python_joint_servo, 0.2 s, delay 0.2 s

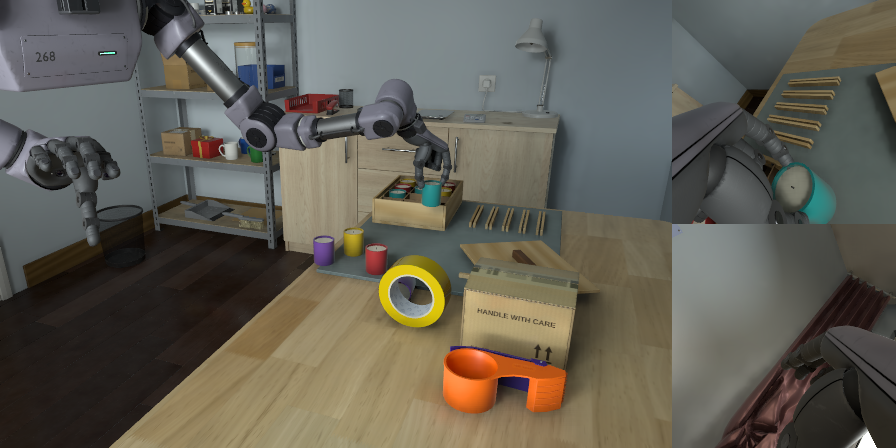R joints -17 9 140 146 36 -149, 475 -245 296, 80 -29 -53, 53 -7 84, 96, tips 15 -12 123, 26 105 124, 5 106 125, -16 106 122, -40 102 103. L joints 25 25 76 -8 -83 58, 549 550 145, 0 -1 -100, -42 -91 1, 24, tips 14 -20 124, 23 -74 126, 5 -44 63, -12 -42 56, -28 -40 51. Torso joints 459. Base. Camera 1071 -591 496, -54 77 -35, 82 57 -2
right.servo_j([-0.298, 0.161, 2.450, 2.548, 0.628, -2.602])
right.gripper.move(0.096)
right.move_thumb(0.015, -0.012, 0.123)
right.move_index(0.026, 0.105, 0.124)
right.move_middle(0.005, 0.106, 0.125)
right.move_ring(-0.016, 0.106, 0.122)
right.move_little(-0.040, 0.102, 0.103)
left.servo_j([0.437, 0.430, 1.326, -0.148, -1.444, 1.011])
left.gripper.move(0.024)
left.move_thumb(0.014, -0.020, 0.124)
left.move_index(0.023, -0.074, 0.126)
left.move_middle(0.005, -0.044, 0.063)
left.move_ring(-0.012, -0.042, 0.056)
left.move_little(-0.028, -0.040, 0.051)
torso.move(0.459)
base.move(0.000, 0.000, 0.000)

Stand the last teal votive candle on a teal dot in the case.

right.servo_j([-0.298, 0.160, 2.449, 2.546, 0.628, -2.602])
left.servo_j([0.393, 0.589, 1.258, 0.012, -1.335, 0.997])
left.gripper.move(0.009)
left.move_thumb(0.017, -0.037, 0.120)
left.move_index(0.021, -0.055, 0.121)
left.move_ring(-0.012, -0.043, 0.056)
left.move_little(-0.027, -0.040, 0.051)
